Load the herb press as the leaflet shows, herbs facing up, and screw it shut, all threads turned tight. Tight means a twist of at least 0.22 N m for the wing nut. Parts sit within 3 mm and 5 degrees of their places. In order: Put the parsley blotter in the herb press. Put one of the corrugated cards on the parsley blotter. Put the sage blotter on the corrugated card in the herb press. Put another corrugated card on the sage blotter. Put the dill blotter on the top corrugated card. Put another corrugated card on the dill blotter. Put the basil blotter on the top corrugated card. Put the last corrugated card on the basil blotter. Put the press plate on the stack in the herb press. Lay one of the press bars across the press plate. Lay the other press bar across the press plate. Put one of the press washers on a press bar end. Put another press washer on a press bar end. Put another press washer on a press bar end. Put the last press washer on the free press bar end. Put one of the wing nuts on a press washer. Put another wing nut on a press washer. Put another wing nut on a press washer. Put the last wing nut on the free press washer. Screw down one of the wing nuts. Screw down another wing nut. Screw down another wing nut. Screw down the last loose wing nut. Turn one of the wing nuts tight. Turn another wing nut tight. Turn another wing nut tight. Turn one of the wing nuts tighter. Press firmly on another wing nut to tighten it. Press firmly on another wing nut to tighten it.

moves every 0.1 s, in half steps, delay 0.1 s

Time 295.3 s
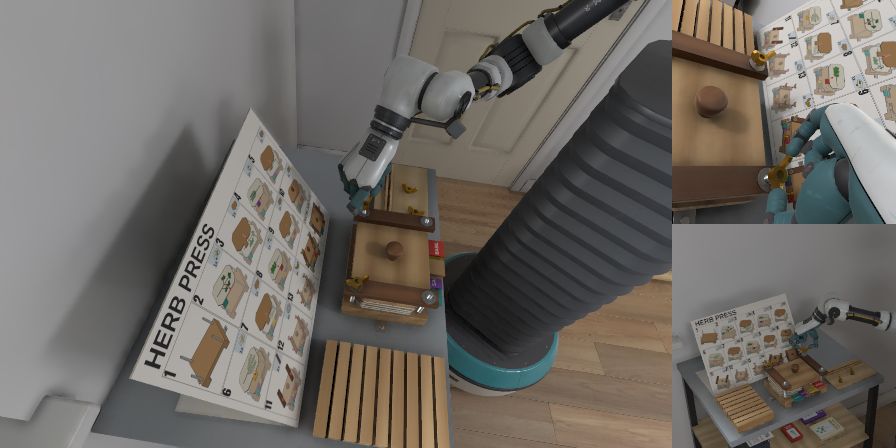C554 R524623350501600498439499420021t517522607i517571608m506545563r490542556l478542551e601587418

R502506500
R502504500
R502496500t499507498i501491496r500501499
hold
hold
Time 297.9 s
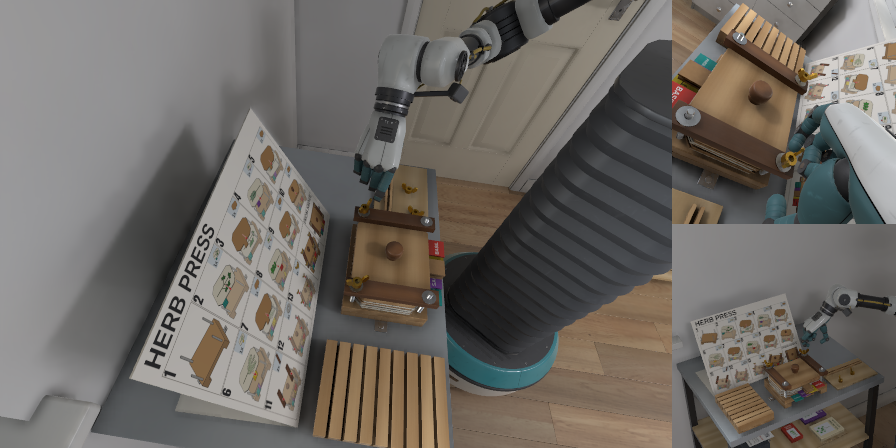C554 R533619359501600499479499402028t516517607i516577608m506544574r490541565l479539559e595576436

R544532543500436500500
R543540541500436500500
R543544541500436500500
R543544541500436500500
R542544543502436500500
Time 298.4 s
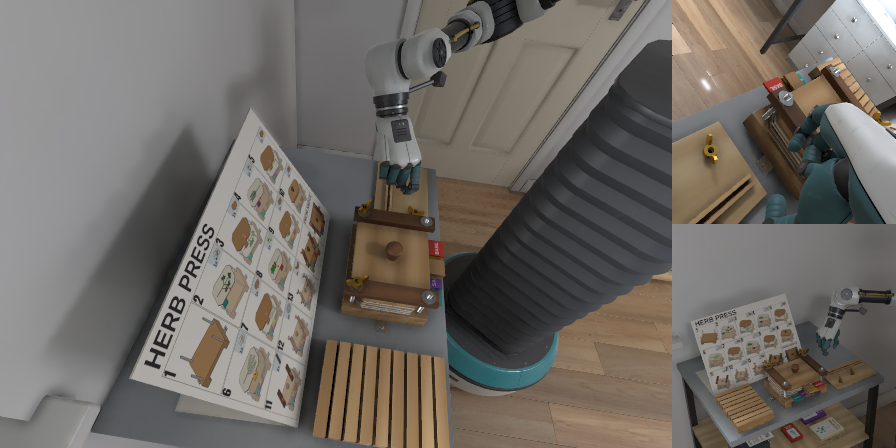C554 R544627370500600499535499406028t516517607i516577608m506544574r490540566l479539559e593571442

R542544543502434500500
R543544541500436500500
R540544537500440502500
R537542534500446502500
R529534526500458500500
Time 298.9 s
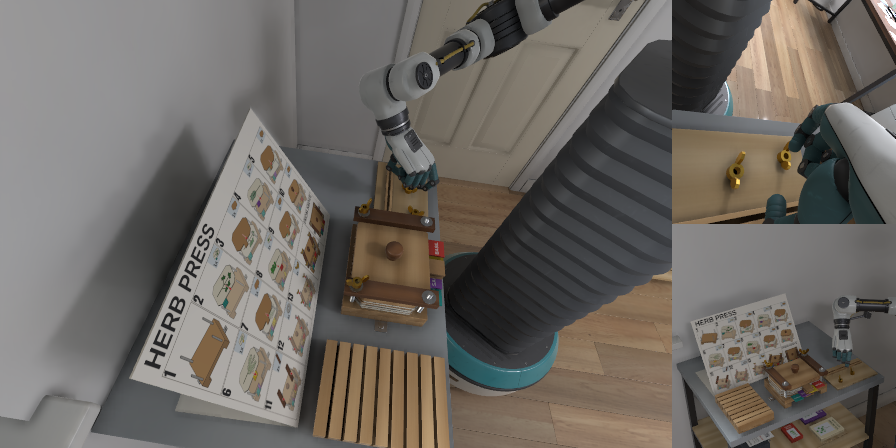C554 R554639381500600499579499439028t516517607i516577608m506544574r490540566l479539559e596577437

R518522516502472500500
R508512508502486501500
hold
hold
R502498500500500500500
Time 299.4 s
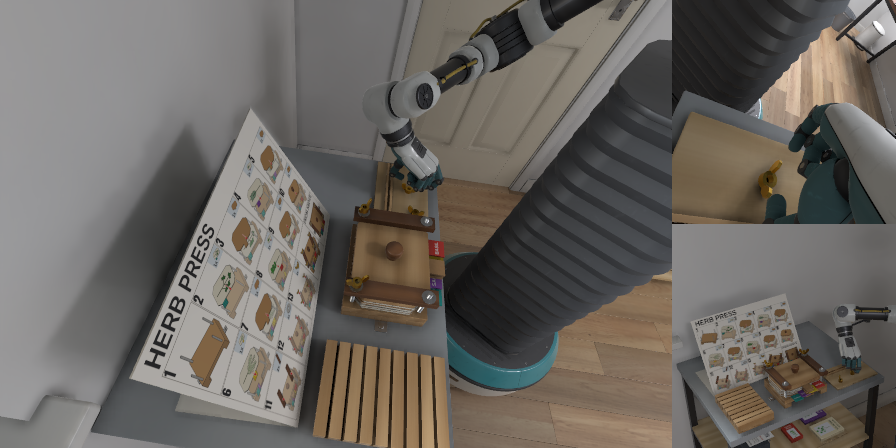C554 R558645385500600500591500459028t516517607i516577608m506544574r490540566l479539559e599581433

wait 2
R500506498
R498516499502500500500
R500518498
R502514500
R502506500
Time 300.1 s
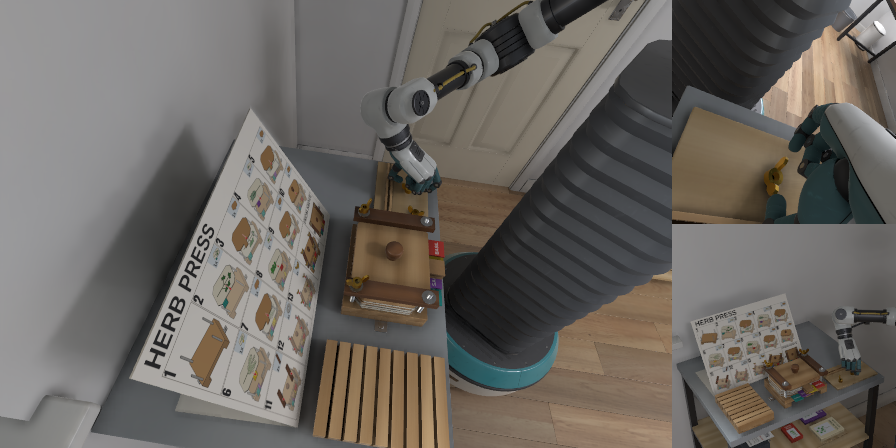C554 R558648385500600500591500459028t516517607i516577608m506544574r490540566l479539559e600582431

hold
hold
Rt501505500i501495500
hold
Ri501495500
Rt500502500i501495500
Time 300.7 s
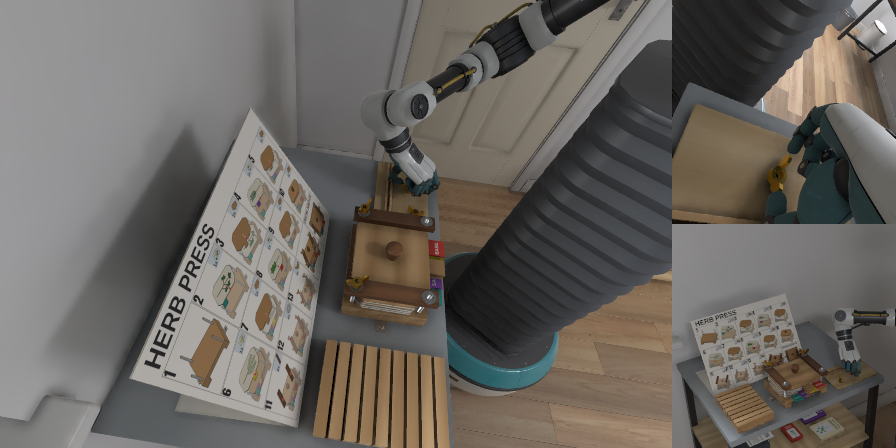C554 R558649385500600500591500459023t517521607i517573608m506544574r490540566l479539559e600583430

Rt499499499i500498499
Rt499502499i500496498m500500498r500500498l500501499
Rt500506498i500494497m500500497r500500497l501500497
Ri501494498m500500497r500500497l501500497
Rt501508498i501492498m500500497r500500497l501500497
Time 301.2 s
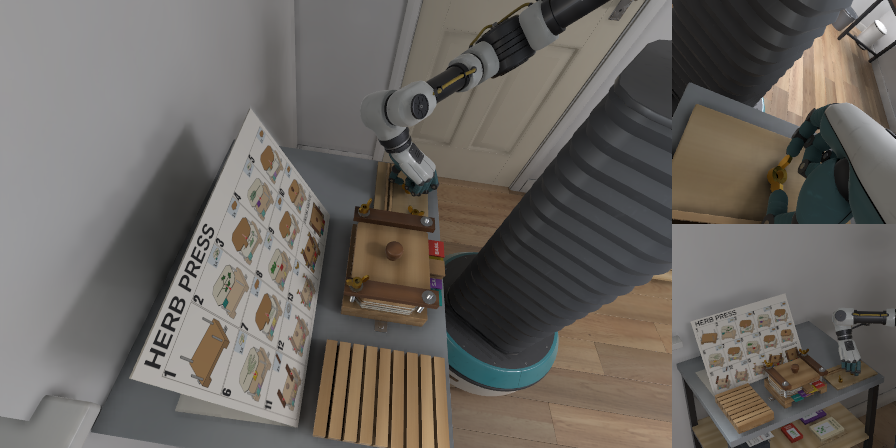C554 R558649385500600500591500459021t516521606i517570607m506544572r490540564l479539558e600583430

Rm500500497r500500497
Rm500500497r500500497l500500498
Rm500500497r500500497l500500498
hold
Rm500500497r500501498l500501498
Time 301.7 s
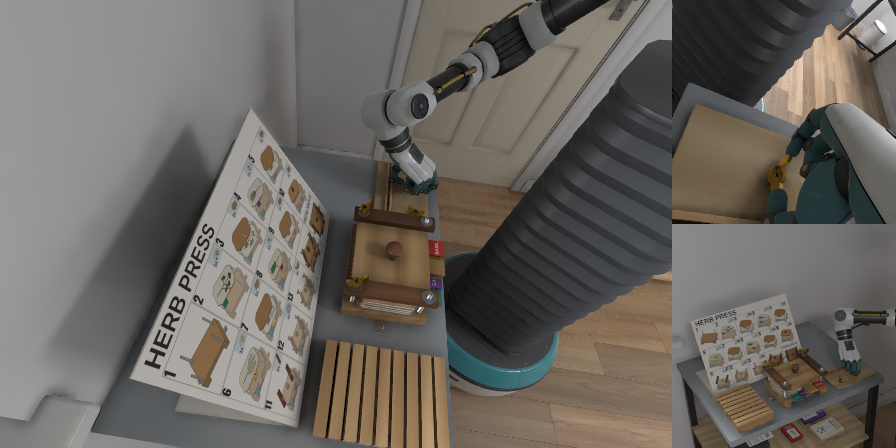C554 R558649385500600500591500459021t517522606i517571608m506544567r491540559l479539554e600583430

R501494498
R501486498m500500497r499501498
R500472492500502500500
R500456482500506500500m500501499r500501499l500501499
R497444462500510500500
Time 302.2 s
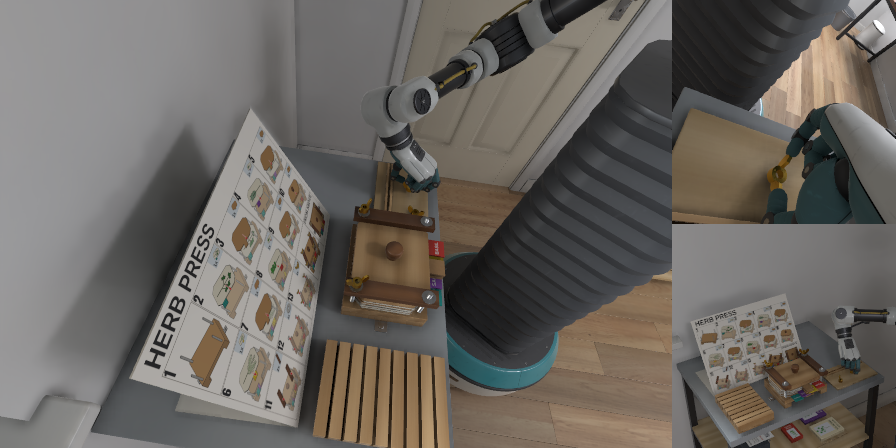C554 R558646384500600500591500458021t517522607i517571608m506544563r490541557l479540552e599582431

R494438435500518500500
R493436413500524500500r499501499l500501499
R493436405500526500500
R492436401500528500500
R491436399500528500500
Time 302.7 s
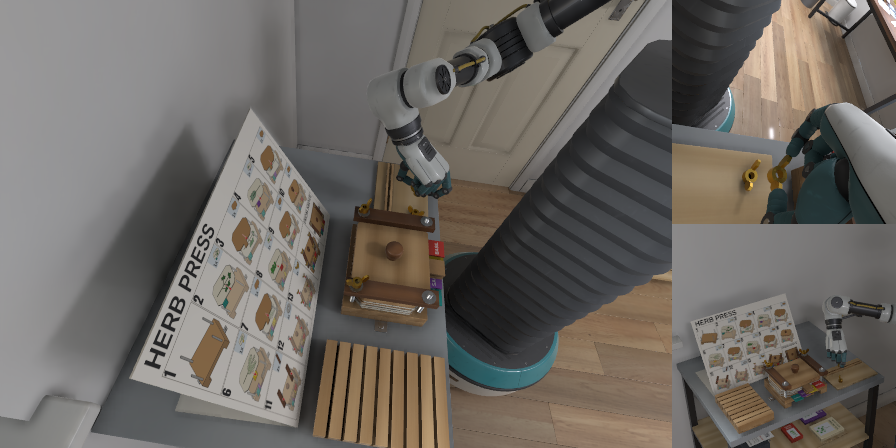C554 R556630366500600501582500442021t517522607i517571608m506545563r490542556l478542551e596582426

R491442397500528498500
R491448395500530500500
R492462393500530500500
R493476388500532500500
R491490387500532500500
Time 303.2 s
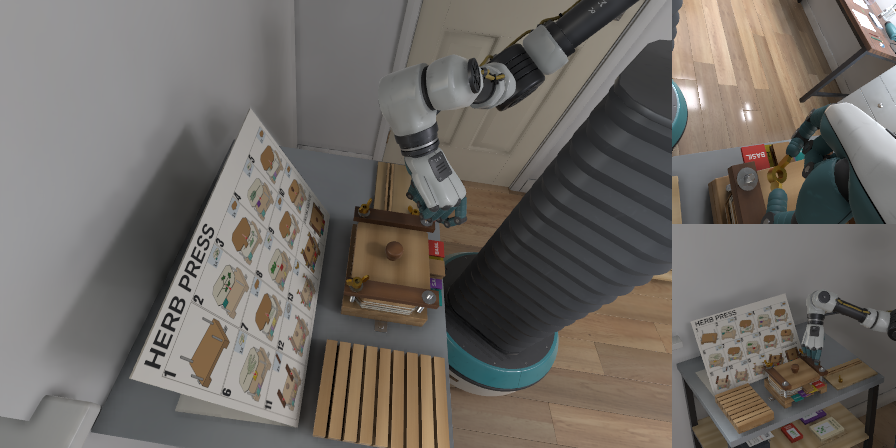C554 R553618339501600501564500423021t517522607i517571608m506545563r490542556l478542551e596586404

R490494385500532502500
R491498389499532502500
R492500395499530502500
R494502419500524502500
R497500447500516502500
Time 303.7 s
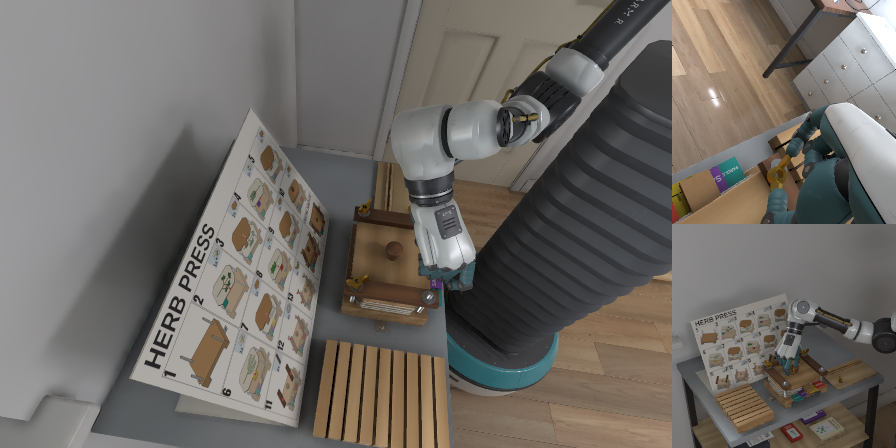C554 R550618311502600500541500409021t517522607i517571608m506545563r490542556l478542551e600584378

R500500473
R501500489498504500500
R501498496
hold
hold
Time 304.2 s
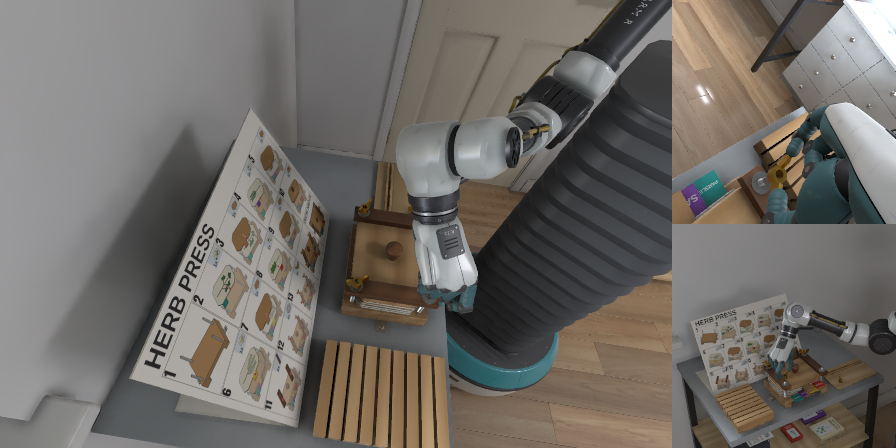C554 R550619306502600500535500406021t517522607i517571608m506545563r490542556l478542551e601582372

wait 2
R502502501502500500500
R503506503504498499500
R502508501
R504508501
R504508501
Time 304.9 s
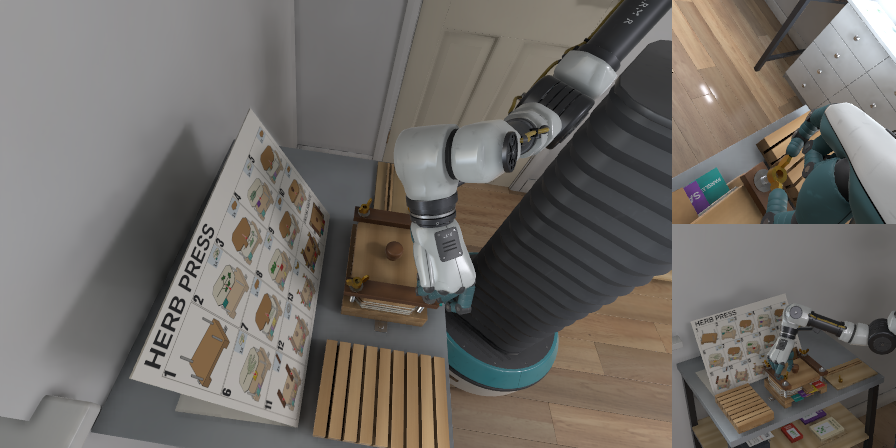C554 R550620306502600502536501407021t517522607i517571608m506545563r490542556l478542551e601582371

R504510501
R502508500
R502508500
R502508500
R502508500
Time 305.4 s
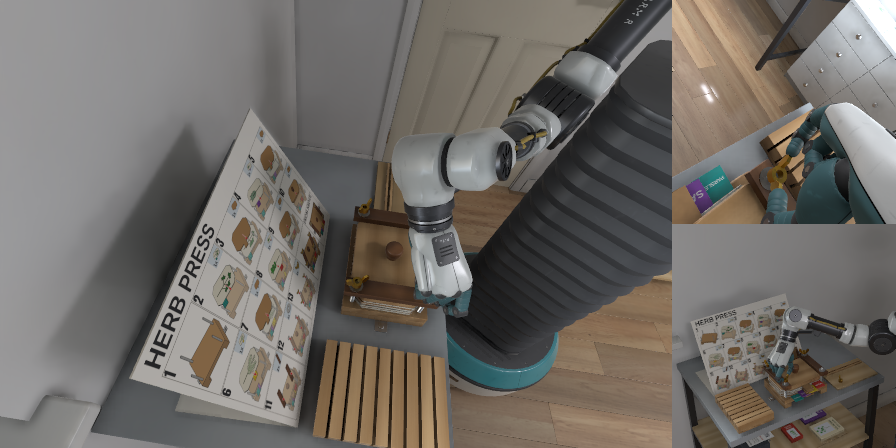C554 R550624306502600502536501407021t517522607i517571608m506545563r490542556l478542551e601582372

hold
hold
R502496500
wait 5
Rt501504499i501496499
Rt500500499i500499500
Rt500498500i500502500
R504496501t498496500i499504500
Rt499495501i499506500m500499503r500499502l500499501
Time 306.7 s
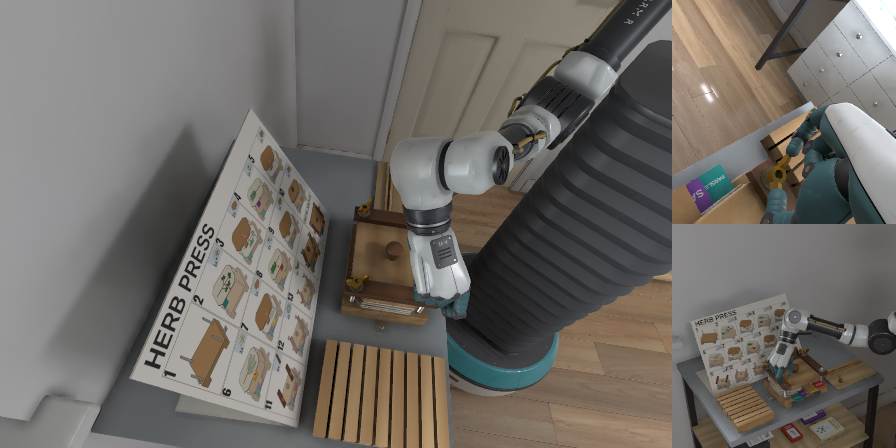C554 R550625306502600502536501407022t517521606i517571608m506545563r490542556l478542551e601582371

Rt499497500m500500506r500498506l501497503
Rt500499500m500500506r500499505l500499504
Rm500500506l500499503
R503492503m500499505r500500502l501499505
R504484509500498500500r500500502
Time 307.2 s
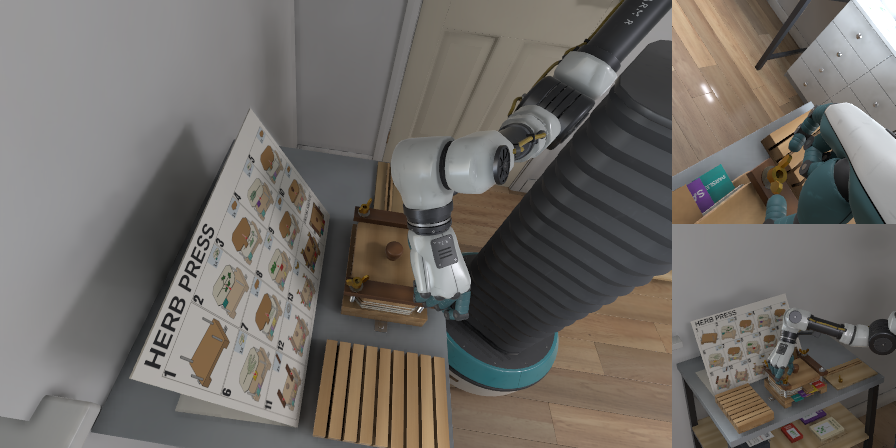C554 R550625306502600502536501407029t516517607i516577608m506544570r490541561l478540555e601582372

R507474527500490500500m500500502r500500502l501500504
R511464553500482500500r500500502
R513464579500474500500r500500502l500500501
R517474601500468500500r500500502
R520486613498464500500
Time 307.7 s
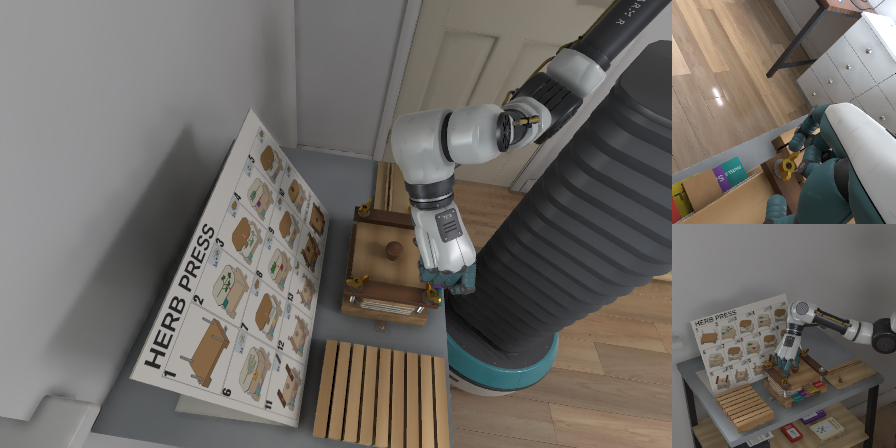C554 R551619316502600502546501411029t516517607i516577608m506544574r490541564l479539559e600584379

R521492618498460500500
R522496620500460500500
R522498620500460500500
R520506615500462498500
R519520600500466498500
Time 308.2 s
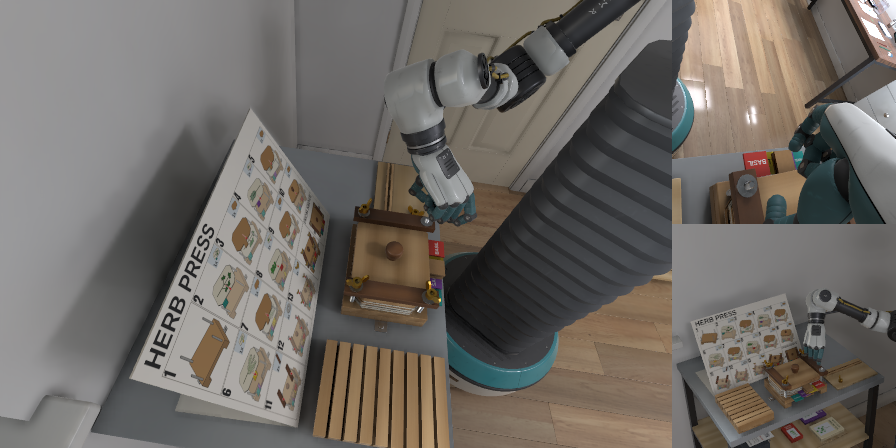C554 R556617345500600501573501431029t516517607i516577608m506544574r490541566l478539560e596585407

R516544581500472500500
R512572559500480500500
R508592539500486500500
R506598525500490500500
R504584517
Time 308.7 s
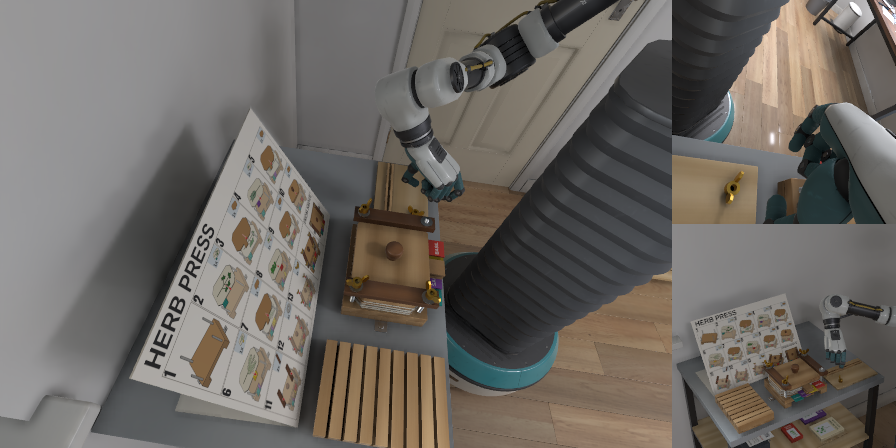C554 R559631364500600500586500449029t516517607i516577608m506544574r490541566l478539560e598584421

R503558512500496500500
R501530506
R502512501
hold
R502498500
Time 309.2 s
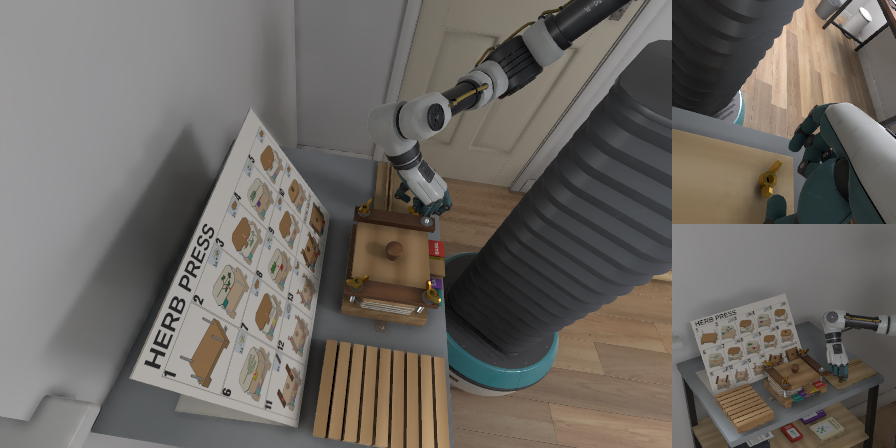C554 R559645367500600500588500452029t516517607i516577608m506544574r490541566l478539560e601587418

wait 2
R500506500500498500500
R500516500
R502518500502498501500
R501514498
R501506498
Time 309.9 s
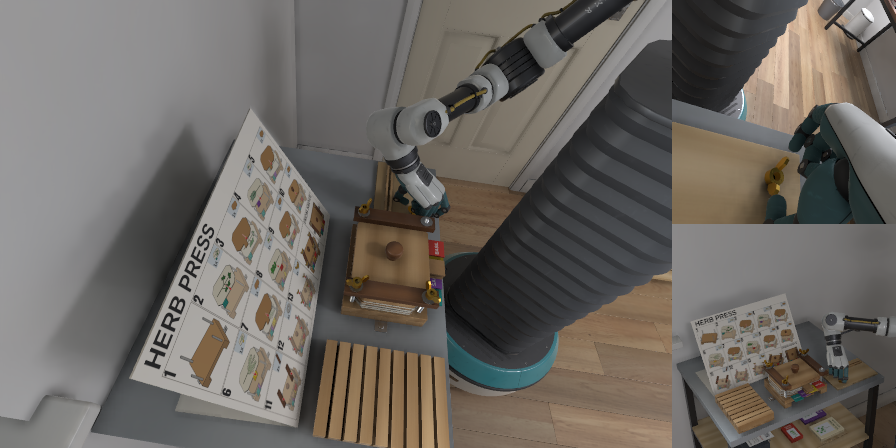C554 R559648368500600500588500453029t516517607i516577608m506544574r490541566l478539560e602588416

hold
hold
Rt501506500i501497500
hold
Ri501494500
Ri500495499
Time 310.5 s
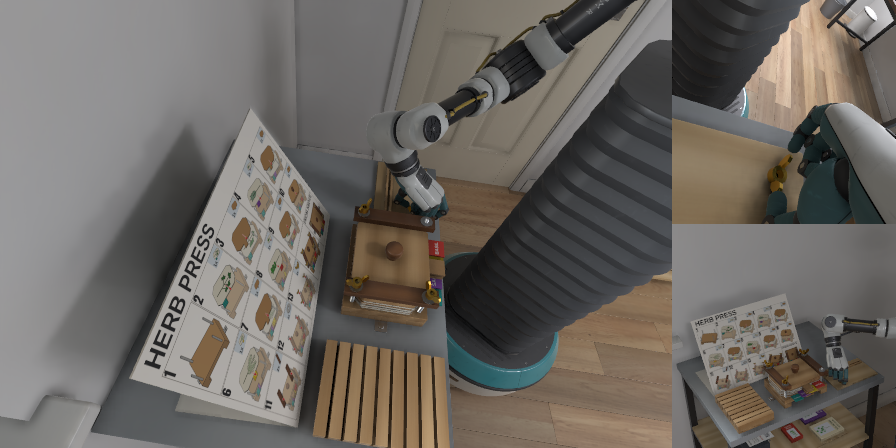C554 R559649367500600501588501453023t517521607i517575608m506544574r490541566l478539560e602588415

Rt500498499i500499499
Rt499500499i500498499
Rt500504498i501495498m500500497r500500497l501500497
Rt500506499i501493498
Rm500500497r500500497
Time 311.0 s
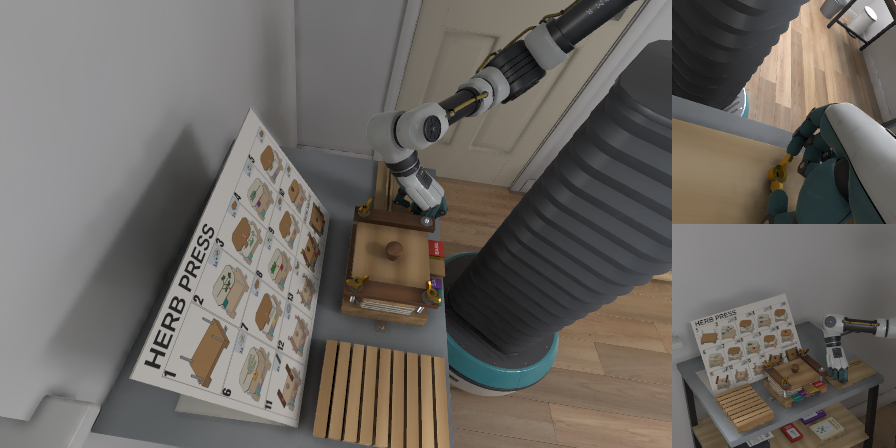C554 R559649367500600501588501453021t516521606i517571607m506544573r490541565l479539559e602588415

Rt501508498i501492498m500500497r500500497l501501497
Rm500500497
Rm500500497r500500497l500500498
Rm500500497r500501497l500500498
hold
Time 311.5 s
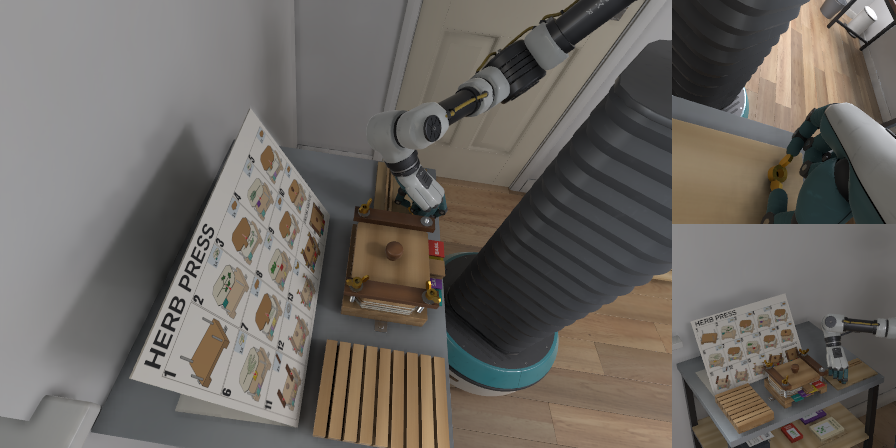C554 R559649367500600501588501453021t517522606i517571607m506544568r490540560l479540554e602588415

R502494500m500500497r500501498l500501498
R502486500
R500466494500504500500
R499444486500514500500m500501498r500501499l500501499
R497426472500528502500
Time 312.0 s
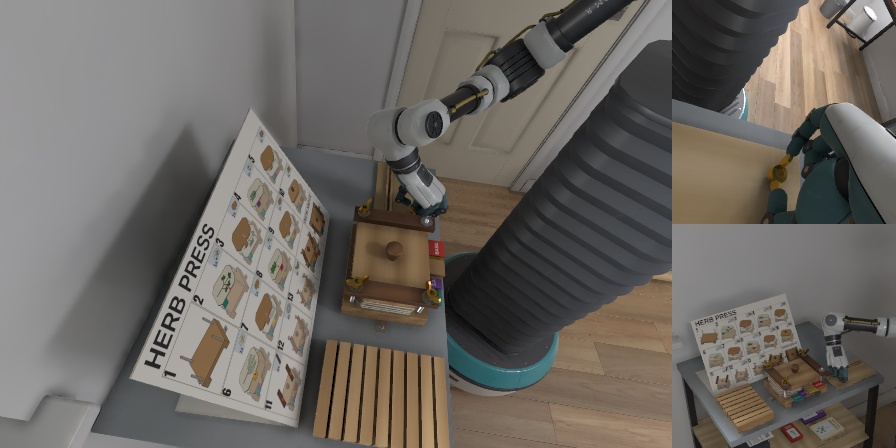C554 R559646367500600501588501453021t517522607i517571607m506544564r490542557l478541552e602588417

R495412456502544501500
R494404444503556503500
R490406436503564503500
R491424438503564503500
R491448440503560503500
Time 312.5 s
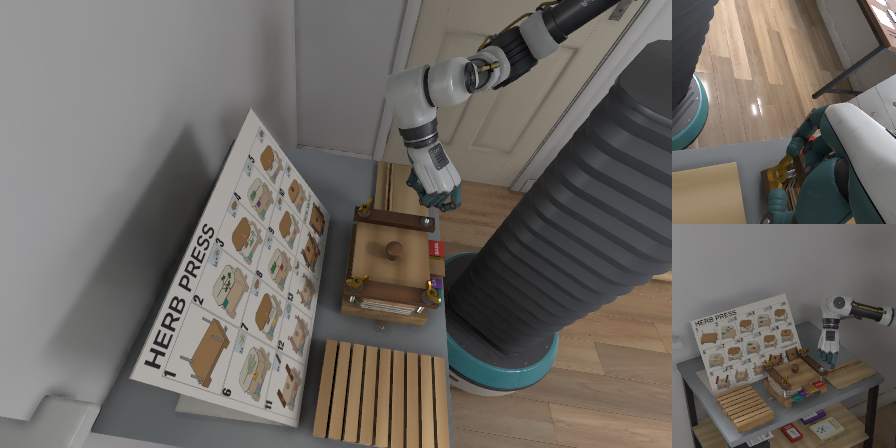C554 R557625356498600503563504422021t517522607i517571607m506545563r490542557l478541551e599585423

R494474452501548504500
R498490466500532502500
R500498484500518502500
R500500494
R501500498500502500500
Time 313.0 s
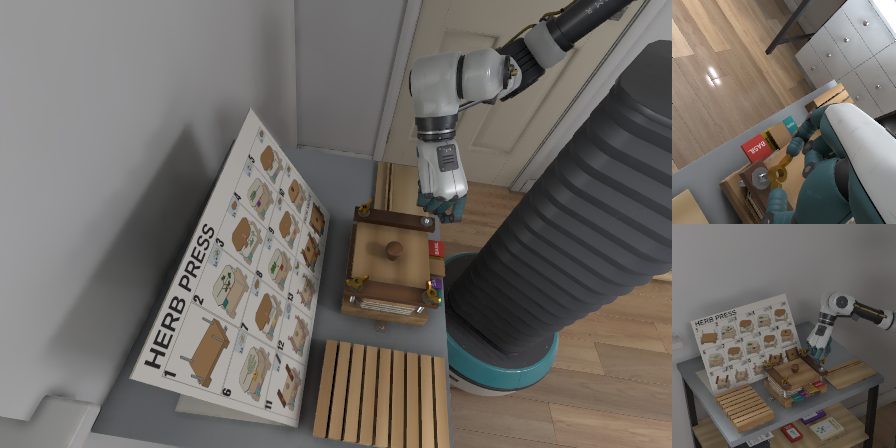C554 R555619346497600506531506405021t517522607i517571607m506545563r490542557l478541551e603588417

hold
hold
hold
R502500500502500500500
R502504500504500499500
R501506498504500499500
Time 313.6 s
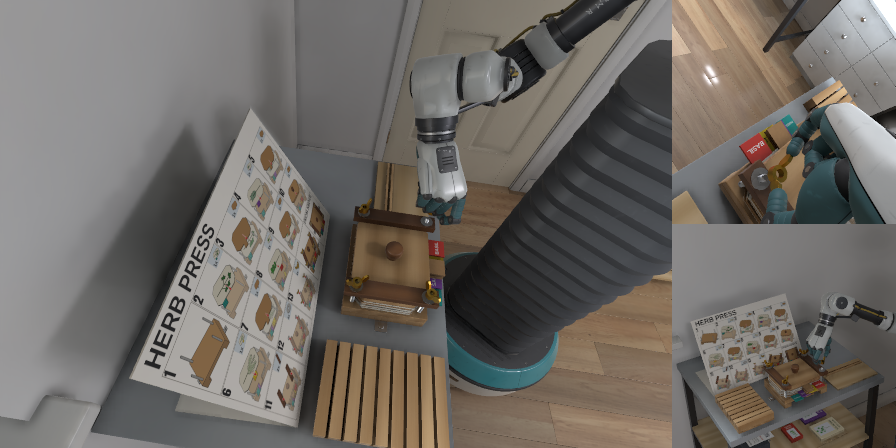C554 R555619346498600506530506405021t517522607i517571607m506545563r490542557l478541551e603588416

R503508497504500499500
R503508497
R502508500
R502506500
R502506500
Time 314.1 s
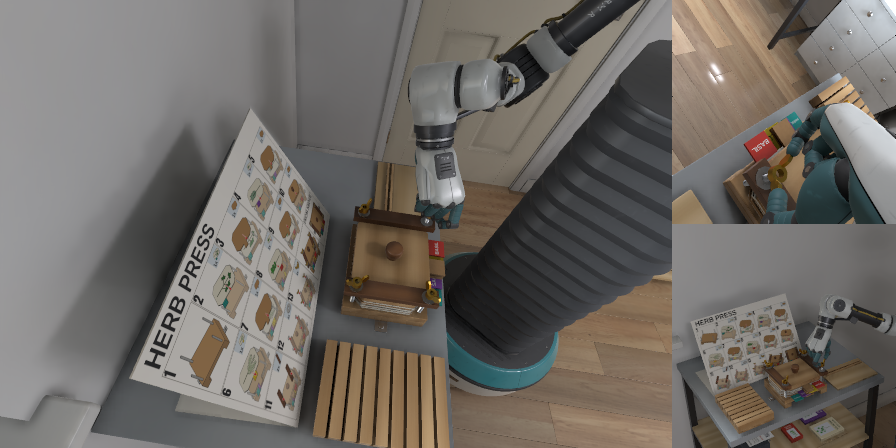C554 R555622346498600508530509405021t517522607i517571607m506545563r490542557l478541551e604589414

R502508500
R502508500
R502508500
R501508498
hold
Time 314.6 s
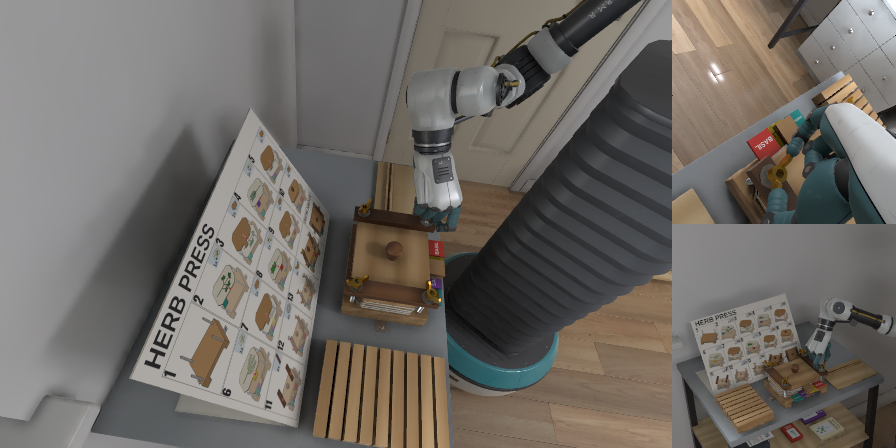C554 R555624346498600508530508405021t517522607i517571607m506545563r490542557l478541551e605590414

R502500500
R502498500
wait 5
Rt500504499i501495499
Rt500501500i500499500
R502496500t500498500i500502500
Rt498496500i500504500
Rt499495500i499505500
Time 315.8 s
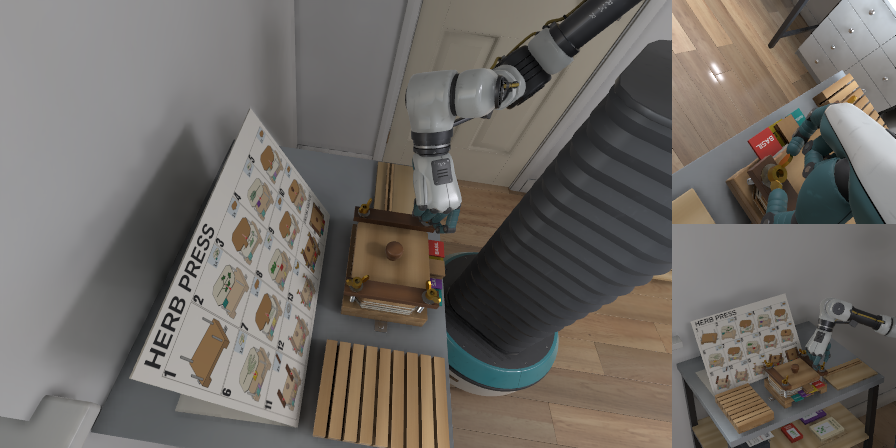C554 R555625346498600508530509405023t517521606i517573608m506545563r490542557l478541551e605590413

Rt500497500m500500501
Rm500499505r500499504l500499504
Rm500498507l500499503
R503494497m500499507r500497504l501498505
R503488497m500500506r500499505l501499504
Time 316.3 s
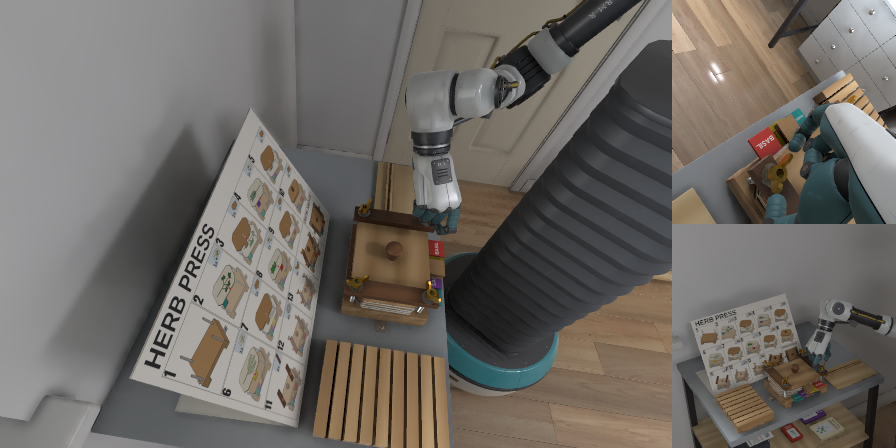C554 R555625346498600508530509405028t516517607i516577608m506543568r490541560l478540554e605590413

R502476500l501499504
R500464500m500500503r500501503l500500502
R502462500r500500502l500500502
R501468498l500500501
R502480500
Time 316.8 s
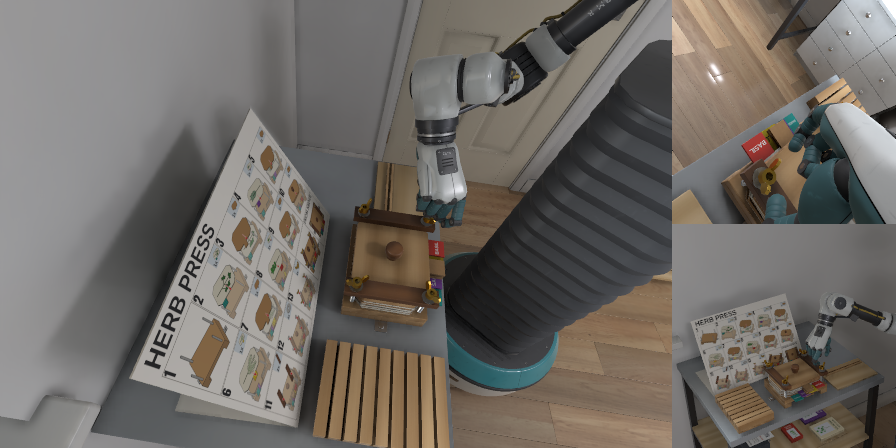C554 R555618346498600508530509405028t516517607i516577608m506543574r490540565l479539559e603589414

hold
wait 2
Rt503501501i500502501m500500501
Rt524513504i500517506m499502514r500500502l500500501
Rt545533498i501541504m498524543r498507531l500500513
Rt547552484i505551495m498575545r493546554l493519538
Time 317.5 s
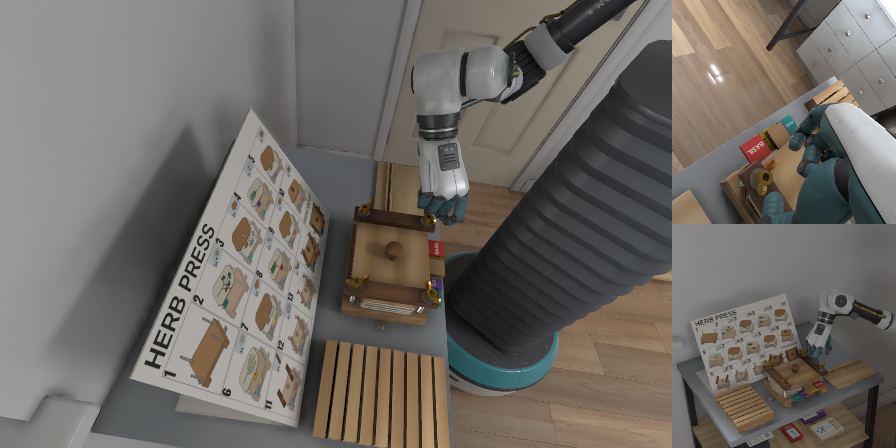C554 R555617346498600508530509405028t524520609i516582611m506543578r490540566l479539560e602588415

Rt526561470i508541488m499604510r491590536l482561538
Rt495556468i509525485m500581482r490593499l480579510
Rt487534479i506511490m501537478r500553482l486558488
Rt490515490i502501499m500505496l497524485
Rt497497503i495480517m500483512r503499500l500506495
